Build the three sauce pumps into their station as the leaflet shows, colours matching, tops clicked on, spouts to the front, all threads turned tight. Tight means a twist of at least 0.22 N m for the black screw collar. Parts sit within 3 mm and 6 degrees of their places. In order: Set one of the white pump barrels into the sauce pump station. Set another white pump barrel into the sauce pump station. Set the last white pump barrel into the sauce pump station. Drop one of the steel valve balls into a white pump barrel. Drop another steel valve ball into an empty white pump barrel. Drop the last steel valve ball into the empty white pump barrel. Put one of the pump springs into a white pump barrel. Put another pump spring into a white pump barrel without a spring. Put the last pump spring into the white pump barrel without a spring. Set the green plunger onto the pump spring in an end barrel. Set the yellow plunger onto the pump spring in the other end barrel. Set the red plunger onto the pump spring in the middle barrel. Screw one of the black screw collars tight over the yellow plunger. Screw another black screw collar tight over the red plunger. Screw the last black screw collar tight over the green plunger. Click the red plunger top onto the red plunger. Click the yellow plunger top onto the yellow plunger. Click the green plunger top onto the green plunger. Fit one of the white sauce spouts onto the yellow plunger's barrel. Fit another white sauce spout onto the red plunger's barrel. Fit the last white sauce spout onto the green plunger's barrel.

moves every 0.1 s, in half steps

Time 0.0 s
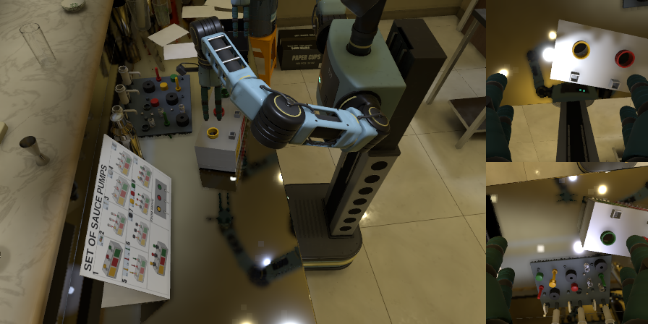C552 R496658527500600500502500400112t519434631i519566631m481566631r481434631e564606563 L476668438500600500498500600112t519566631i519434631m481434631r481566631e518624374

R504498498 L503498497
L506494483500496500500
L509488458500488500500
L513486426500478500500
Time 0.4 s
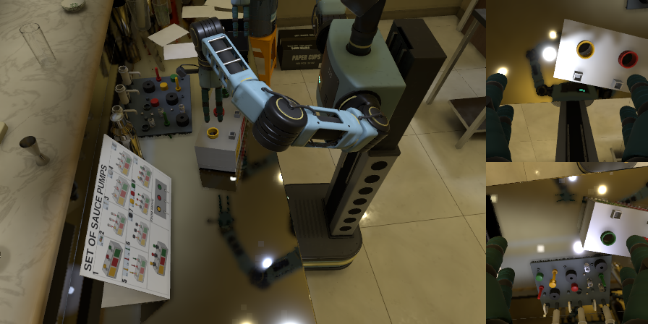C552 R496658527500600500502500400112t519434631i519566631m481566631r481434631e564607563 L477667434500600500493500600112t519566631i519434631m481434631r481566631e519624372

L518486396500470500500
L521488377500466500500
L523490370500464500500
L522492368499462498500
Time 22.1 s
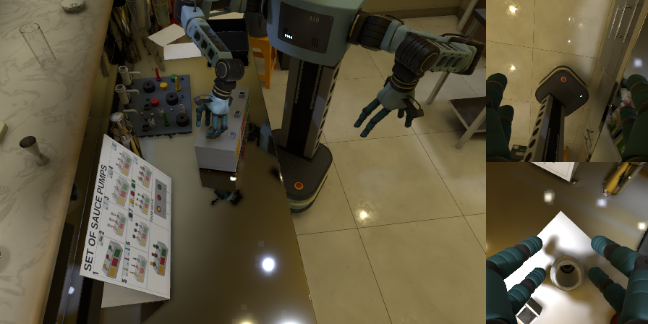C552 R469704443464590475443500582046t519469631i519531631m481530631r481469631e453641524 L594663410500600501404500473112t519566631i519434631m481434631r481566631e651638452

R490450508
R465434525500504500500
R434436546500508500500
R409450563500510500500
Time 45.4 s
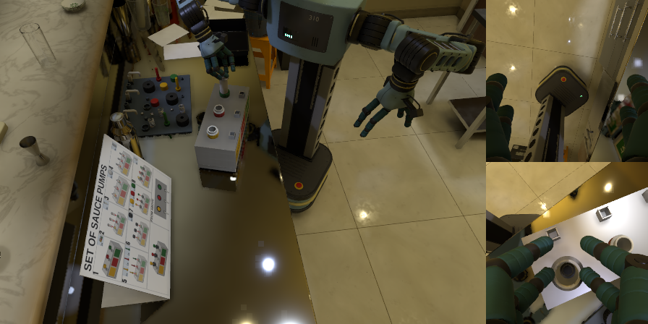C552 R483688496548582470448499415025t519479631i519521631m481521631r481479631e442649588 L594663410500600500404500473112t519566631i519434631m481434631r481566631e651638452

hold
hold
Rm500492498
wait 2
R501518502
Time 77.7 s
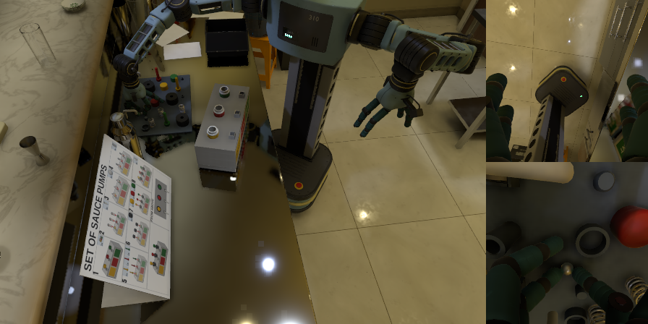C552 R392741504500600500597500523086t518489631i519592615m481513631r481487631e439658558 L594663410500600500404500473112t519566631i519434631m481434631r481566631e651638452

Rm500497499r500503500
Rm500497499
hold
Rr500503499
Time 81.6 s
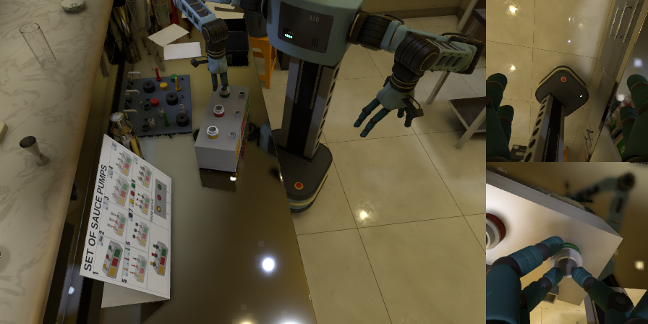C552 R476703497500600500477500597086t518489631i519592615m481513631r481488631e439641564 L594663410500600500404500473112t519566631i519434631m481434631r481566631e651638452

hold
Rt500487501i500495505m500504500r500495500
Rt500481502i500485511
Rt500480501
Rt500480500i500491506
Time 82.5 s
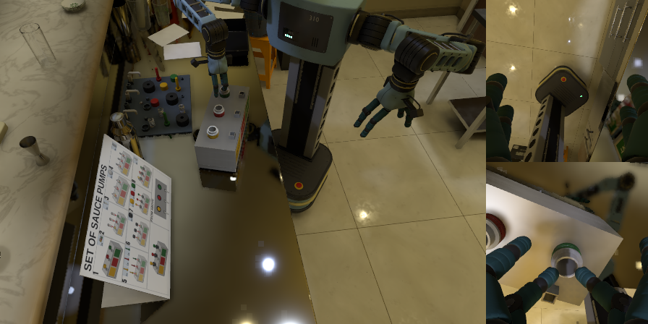C552 R476703496500600500477500597102t518457631i519575627m481516631r481483631e439641564 L594663410500600501404500473112t519566631i519434631m481434631r481566631e651638452

hold
R491480506500508500500
R480464510500522500500
R457464522500548500500
R437478530500574500500
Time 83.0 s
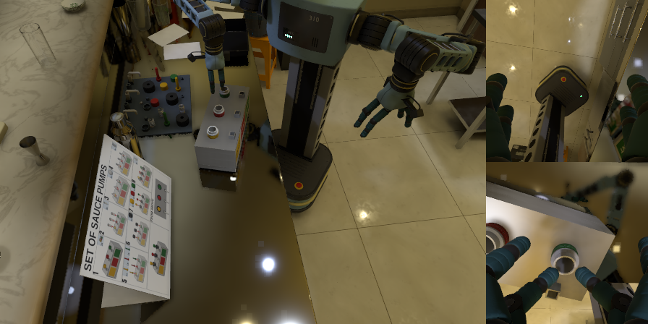C552 R472698498500600500489500599102t518457631i519575627m481516631r481483631e439641567 L594663410500600501404500473112t519566631i519434631m481434631r481566631e651638452

R424490535502590499500
R421498539502594499500
R423502538502596499500
R424504537501596502500
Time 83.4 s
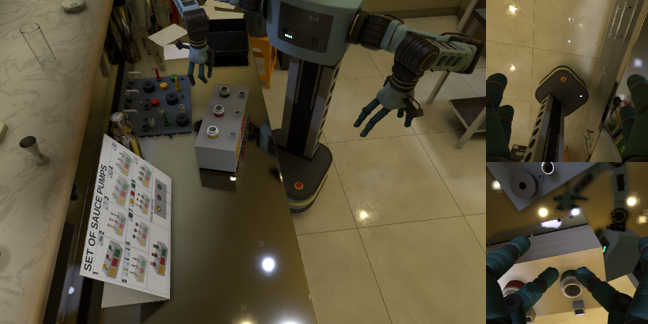C552 R459697504501600500543500590102t518457631i519575627m481516631r481483631e440645578 L594663410500600501404500473112t519566631i519434631m481434631r481566631e651638452

R427504534501598502500
R429506533503596501500
R428506531503596501500
R430508530503596501500
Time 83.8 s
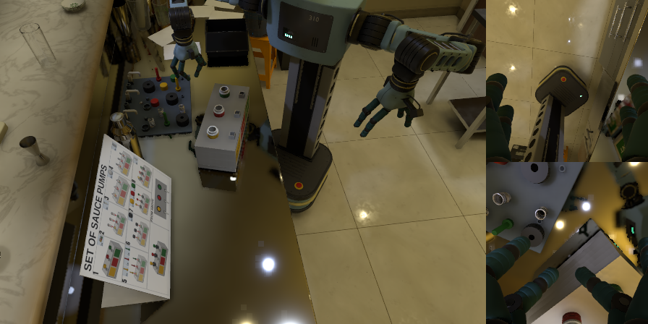C552 R446698509501600500586499551102t518457631i519575627m481516631r481483631e442649586 L594663410500600501404500473112t519566631i519434631m481434631r481566631e651638452

R431510528501596502500
R434510524501596502500
R434512523501596502500
R433512521501596502500
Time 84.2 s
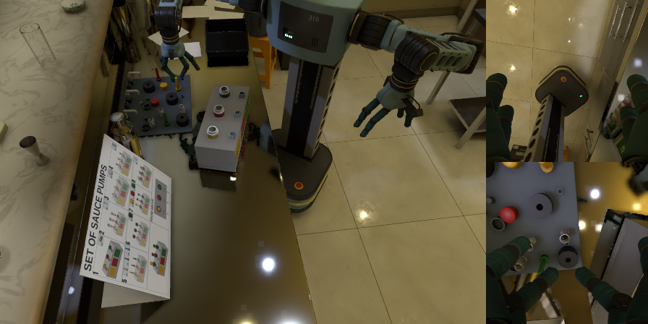C552 R434700514501600500600499494102t518457631i519575627m481516631r481483631e443651590 L594663410500600500404500473112t519566631i519434631m481434631r481566631e651638452

R434514518501596502500
R433516516501594502500
R432518514501594502500
R430520513501596502500e498494490
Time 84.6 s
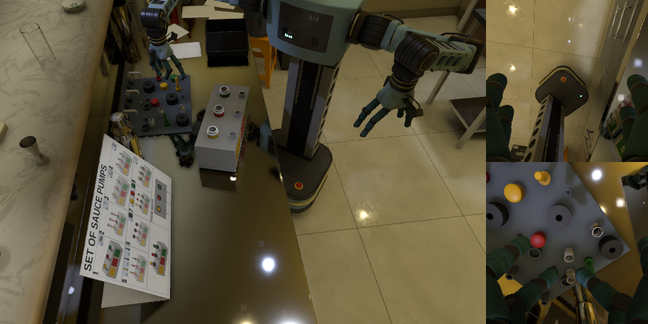C552 R422703516501600500580500440102t518457631i519575627m481516631r481483631e443651590 L594663410500600500404500473112t519566631i519434631m481434631r481566631e651638452

R428522510501596502500e496492484
R428526508499596503500e494492479
R426532508499594503500e494494474
R425538507499594503500e492492469
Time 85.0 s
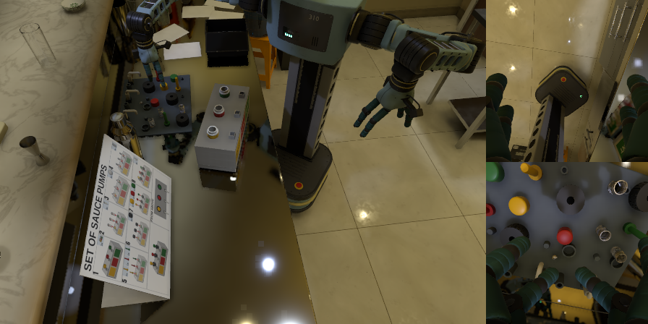C552 R409708518501600500533500406102t518457631i519575627m481516631r481483631e442650587 L594663410500600500404500473112t519566631i519434631m481434631r481566631e651637452

R425552507501592502500
R429564505501584502500
R450570505499560503500
R473564502499532503500
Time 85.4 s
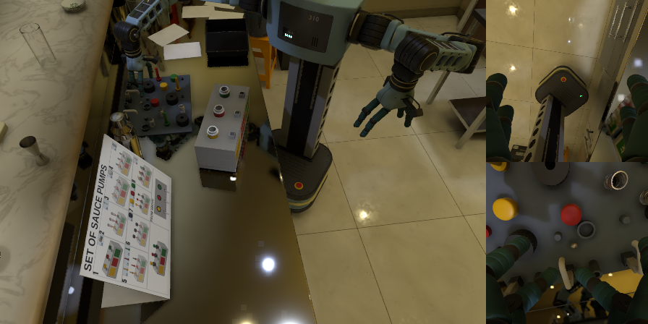C552 R396718519501600501483501401102t518457631i519575627m481516631r481483631e440650580 L594663410500600500404500473112t519566631i519434631m481434631r481566631e651638452

R492542501
hold
R503504501
hold
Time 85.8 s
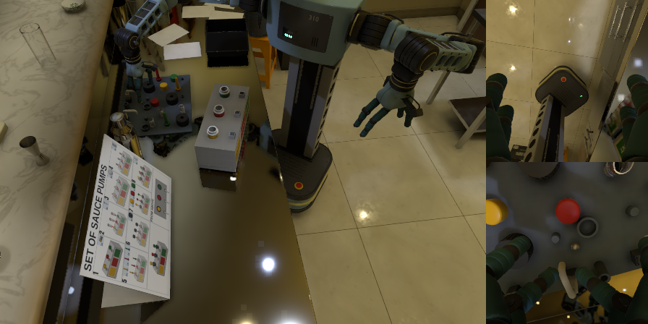C552 R395724519500600500478500402102t518457631i519575627m481516631r481483631e440651578 L594663410500600500404500473112t519566631i519434631m481434631r481566631e651638452

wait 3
R503498501
hold
hold
R504514494500508500500
R506532489500514500500
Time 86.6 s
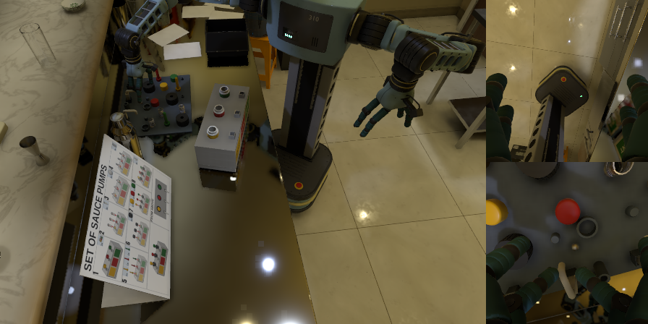C552 R395725518500600500477500403102t518457631i519575627m481516631r481483631e440651578 L594663410500600500404500473112t519566631i519434631m481434631r481566631e651638452

R507554484500516500500
R503566486498514501500
R494566490
R486558493
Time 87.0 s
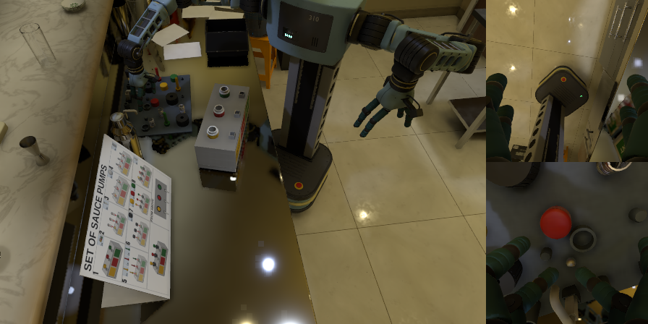C552 R395735516501600500469500405102t518457631i519575627m481516631r481483631e439653573 L594663410500600500404500473112t519566631i519434631m481434631r481566631e651638452

R488544496
R494532500
R499518503
hold
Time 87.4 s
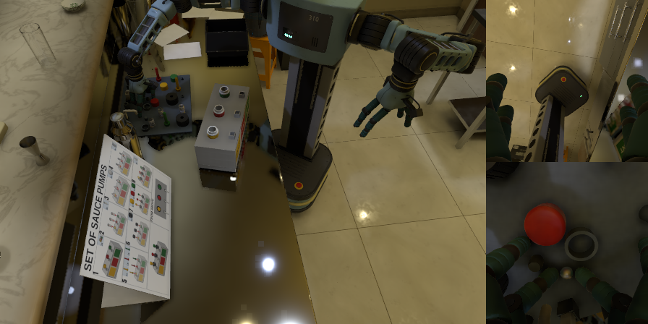C552 R393742515500600500469500405102t518457631i519575627m481516631r481483631e438655569 L594663410500600500404500473112t519566631i519434631m481434631r481566631e651638452

Rm500501500
Rm500501500
Rr500500501
Rm500502501
R503500501
R501498502r500499502
R500498500
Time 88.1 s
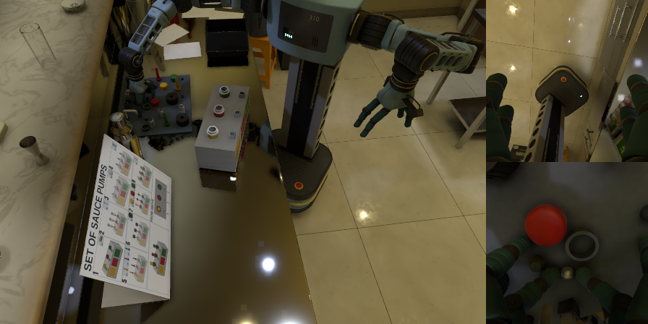C552 R394741515500600500469500405102t518457631i519575627m481517631r481484631e438655569 L594663410500600500404500473112t519566631i519434631m481434631r481566631e651638452

Rm500499500r500499500
R503498501r500499499
R503500501500500500500r500499498
Rr500500498
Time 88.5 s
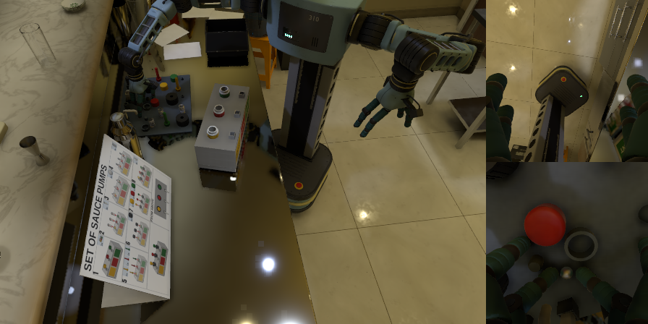C552 R394741515500600500469500405102t518457631i519575627m481517631r481483631e438655569 L594663410500600500404500473112t519566631i519434631m481434631r481566631e651638452

R501498502r500500499
Rm500499500r500505501
Rm500495500
Rr500504501
Rm500497500
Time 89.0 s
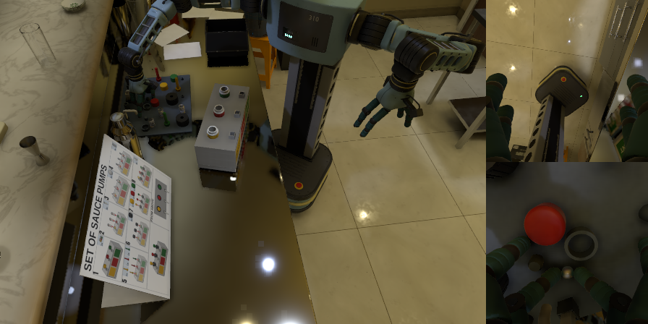C552 R393741515500600500469500405102t518457631i519575627m481514632r481486631e438655569 L594663410500600500404500473112t519566631i519434631m481434631r481566631e651638452

Rm500497500r500502500
Rm500496499r500504499
Rm500495498r500505499
Rm500494497r500506498
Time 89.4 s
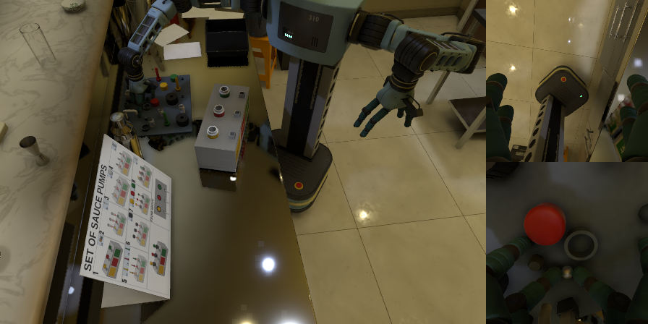C552 R393741515500600500469500405102t518457631i519575627m481513632r481487632e438655569 L594663410500600500404500473112t519566631i519434631m481434631r481566631e651638452

Rm500493497
Rm500493496r500507497
hold
hold
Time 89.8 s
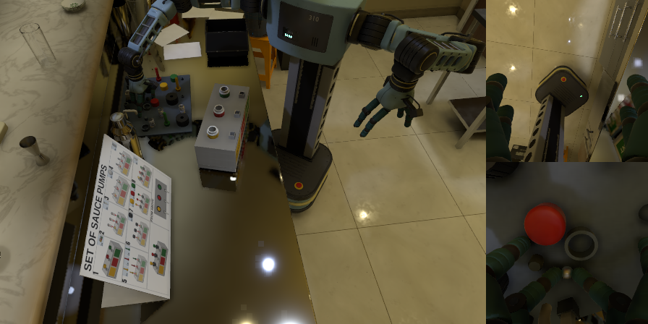C552 R393741515500600500469500405102t518457631i519575627m481513630r481487631e438655569 L594663410500600500404500473112t519566631i519434631m481434631r481566631e651638452

R512474504
R521448504500498500500
R534416504500492500500
R543396500500482500500
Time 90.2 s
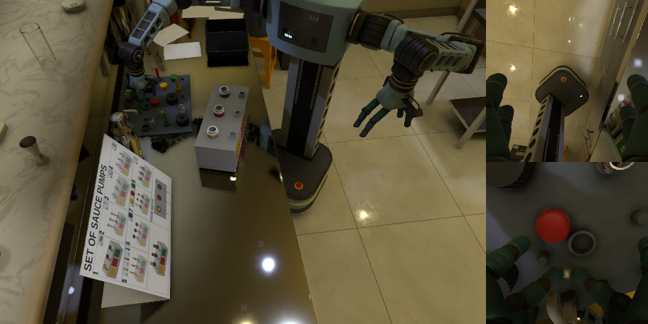C552 R396734515500600500470500405102t518457631i519575627m481513630r481487631e439653574 L594663410500600501404500473112t519566631i519434631m481434631r481566631e651638452

R563392496500468500500
R581398491502456499500
R599412490502446499500
R611424487501440497500
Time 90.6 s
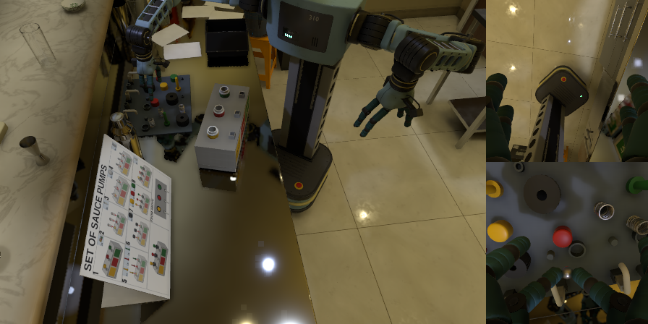C552 R409716514499600499493499400102t518457631i519575627m481513630r481487631e441651584 L594663410500600501404500473112t519566631i519434631m481434631r481566631e651638452

R618434487501434497500
R621444485501432497500
R621452485501430497500
R621458485501430497500
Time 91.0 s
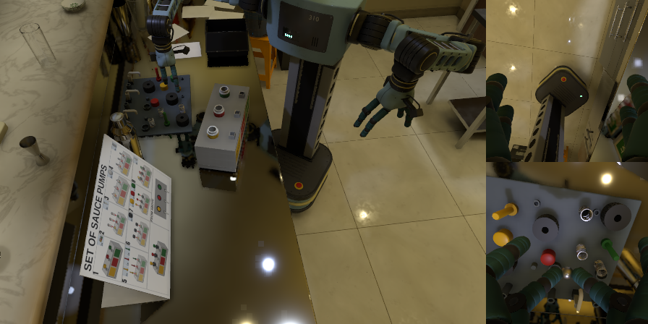C552 R430706511499600499533500406102t518457631i519575627m481513630r481487631e442650587 L594663410500600501404500473112t519566631i519434631m481434631r481566631e651638452

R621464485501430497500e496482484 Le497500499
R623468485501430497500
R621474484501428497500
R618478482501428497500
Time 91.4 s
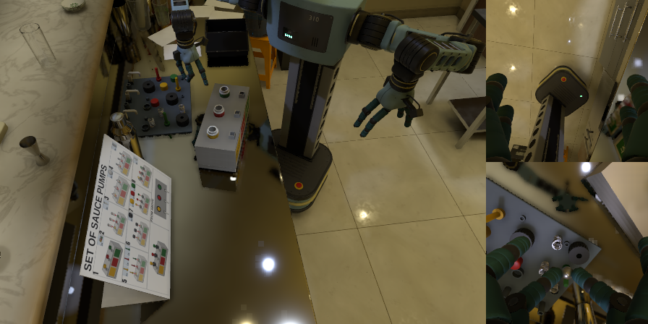C552 R451700508499600500569500428102t518457631i519575627m481513630r481487631e441647584 L594663410500600501404500473112t519566631i519434631m481434631r481566631e651638452

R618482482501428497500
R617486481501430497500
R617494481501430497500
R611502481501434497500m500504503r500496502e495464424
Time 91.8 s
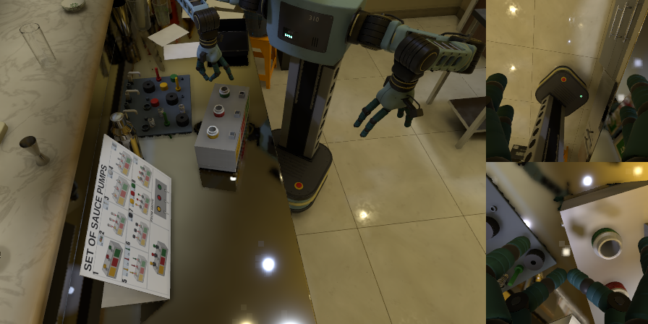C552 R471698504499600500593501463102t518457631i519575627m481507628r481492629e440642574 L594663410500600500404500473112t519566631i519434631m481434631r481566631e651638452

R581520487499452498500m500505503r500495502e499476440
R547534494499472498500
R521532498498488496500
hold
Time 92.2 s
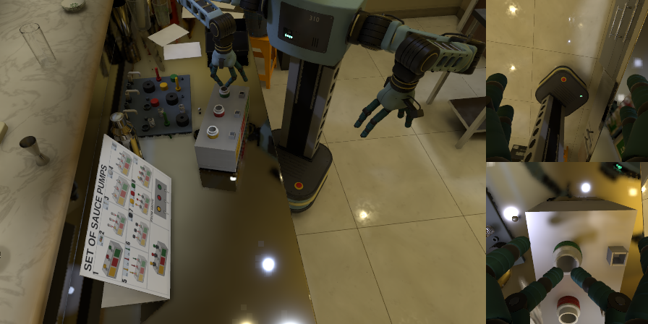C552 R481702502499600500599501484102t518457631i519575627m481512631r481488631e439640566 L594663410500600501404500473112t519566631i519434631m481434631r481566631e651638452

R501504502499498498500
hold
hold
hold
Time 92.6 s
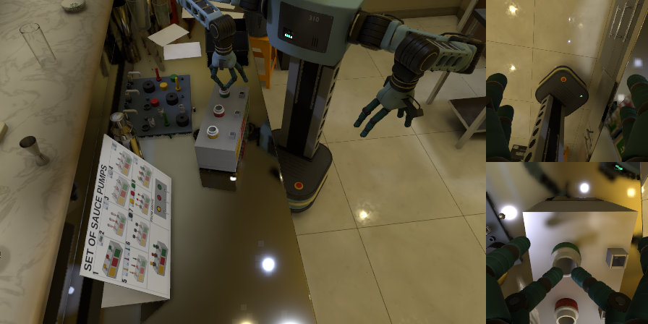C552 R482703502500600500599500485102t518457631i519575627m481512631r481488631e439640566 L594663410500600500404500473112t519566631i519434631m481434631r481566631e651638452

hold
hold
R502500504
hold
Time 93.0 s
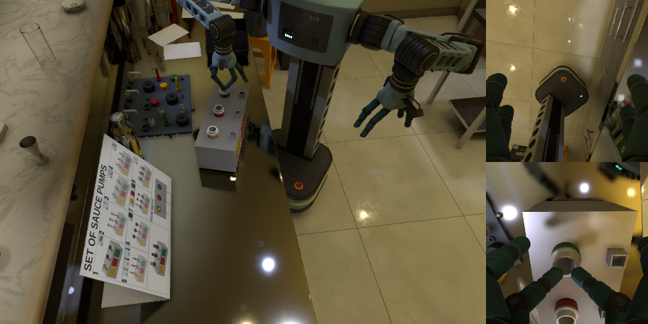C552 R482703502500600500599500485102t518457631i519575627m481512631r481488631e439640566 L594663410500600501404500473112t519566631i519434631m481434631r481566631e651638452

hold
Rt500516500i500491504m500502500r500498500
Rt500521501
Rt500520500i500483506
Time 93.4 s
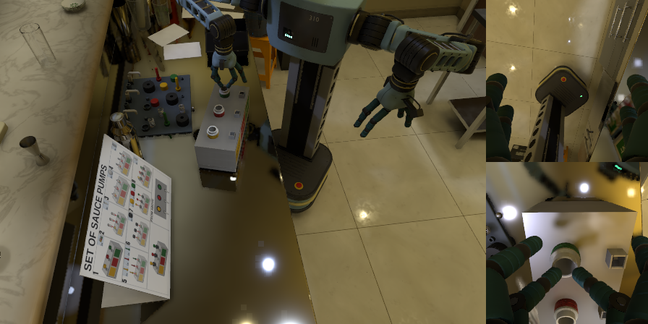C552 R482703502500600500599500485080t518472632i519568630m481513631r481486631e439640566 L594663410500600501404500473112t519566631i519434631m481434631r481566631e651638452

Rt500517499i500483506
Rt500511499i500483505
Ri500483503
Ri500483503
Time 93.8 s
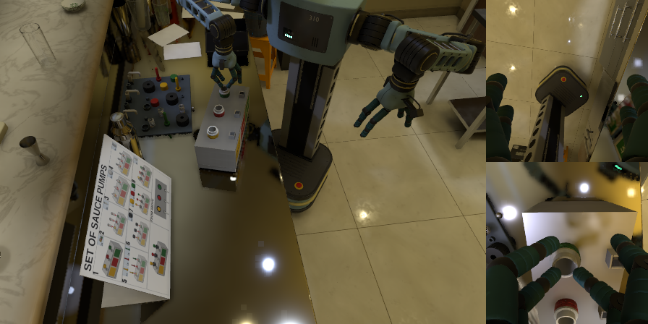C552 R482703502500600500599500485047t518486631i519549635m481514631r481486631e439640566 L594663410500600500404500473112t519566631i519434631m481434631r481566631e651638452

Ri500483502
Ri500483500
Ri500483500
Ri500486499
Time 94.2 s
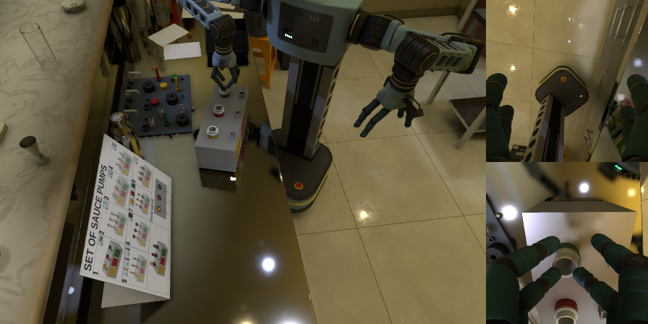C552 R482703502500600500599500485027t518486631i519530637m481514631r481486631e439640566 L594663410500600500404500473112t519566631i519434631m481434631r481566631e651638452

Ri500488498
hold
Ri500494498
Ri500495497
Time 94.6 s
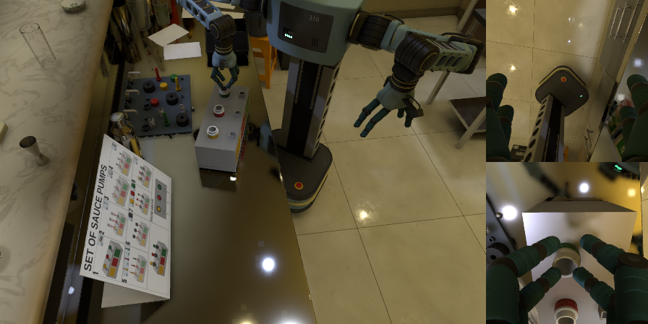C552 R482703502500600500599500485018t518486631i519520635m481514631r481486631e439640566 L594663410500600500404500473112t519566631i519434631m481434631r481566631e651638452

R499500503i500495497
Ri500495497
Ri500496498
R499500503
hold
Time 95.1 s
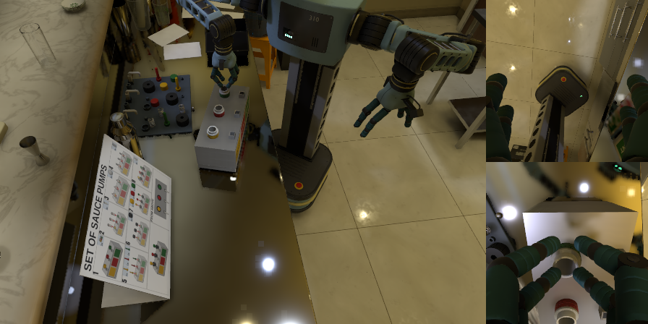C552 R481703502500600500599500485012t518486631i519514631m481514631r481486631e439640566 L594663410500600501404500473112t519566631i519434631m481434631r481566631e651638452

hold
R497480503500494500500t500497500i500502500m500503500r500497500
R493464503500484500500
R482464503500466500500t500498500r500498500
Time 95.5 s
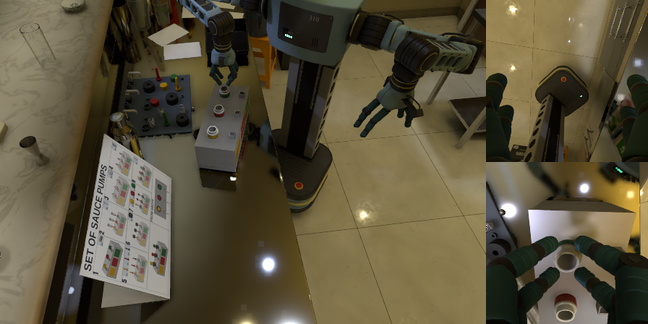C552 R481699502500600500600500490016t518484631i519515631m481516631r481484631e439640567 L594663410500600501404500473112t519566631i519434631m481434631r481566631e651638452

R474480504500450500500
R466496507500438500500i500501500
R464504508500434500500
R463508511498432501500
